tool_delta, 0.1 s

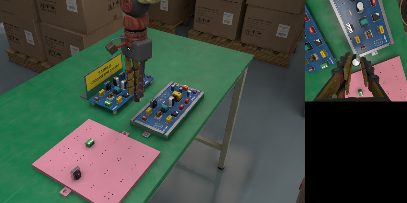R -42 525 766, 0 100 -1, 61 -1 -79, 20. Camera 659, 1 60 80, 100 -1 0

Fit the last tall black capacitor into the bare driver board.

R559490501501501525496
